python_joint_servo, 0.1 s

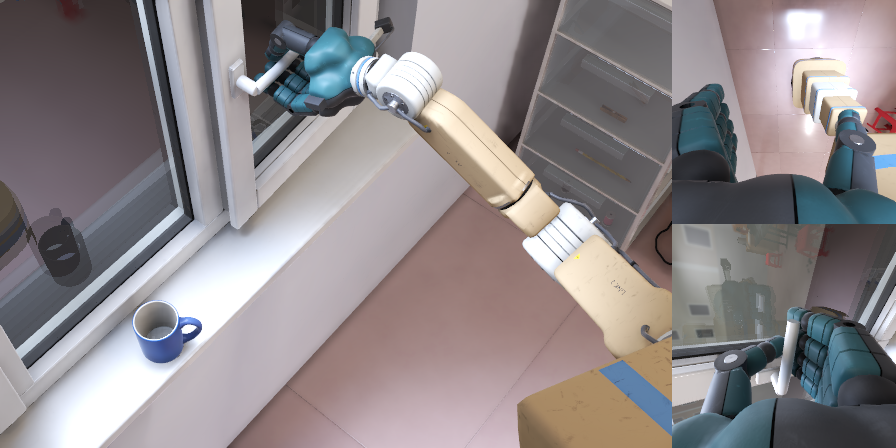R joints 41 38 83 -148 56 0, 817 -403 439, 92 2 -39, -38 -14 -91, 0, tips 0 -8 174, 43 15 183, 14 15 183, -14 15 183, -43 15 183. L joints 32 96 136 -61 106 -32, 291 334 465, -3 1 -100, 0 -100 -1, 156, tips 0 97 180, 43 -93 183, 14 -93 183, -14 -93 183, -43 -93 183. Torso joints 559. Camera 105 360 1532, 34 -44 -83, -77 -64 2
right.servo_j([0.715, 0.665, 1.446, -2.590, 0.974, -0.008])
right.gripper.move(0.000)
right.move_thumb(0.000, -0.008, 0.174)
right.move_index(0.043, 0.015, 0.183)
right.move_middle(0.014, 0.015, 0.183)
right.move_ring(-0.014, 0.015, 0.183)
right.move_little(-0.043, 0.015, 0.183)
left.servo_j([0.565, 1.669, 2.377, -1.066, 1.848, -0.550])
left.gripper.move(0.156)
left.move_thumb(0.000, 0.097, 0.180)
left.move_index(0.043, -0.093, 0.183)
left.move_middle(0.014, -0.093, 0.183)
left.move_ring(-0.014, -0.093, 0.183)
left.move_little(-0.043, -0.093, 0.183)
torso.move(0.559)

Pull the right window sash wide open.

right.servo_j([0.714, 0.679, 1.472, -2.575, 0.993, -0.027])
right.move_thumb(0.000, -0.004, 0.172)
right.move_index(0.043, 0.006, 0.180)
right.move_middle(0.014, 0.006, 0.180)
right.move_ring(-0.014, 0.006, 0.180)
right.move_little(-0.043, 0.006, 0.180)
left.servo_j([0.550, 1.697, 2.379, -1.062, 1.821, -0.567])
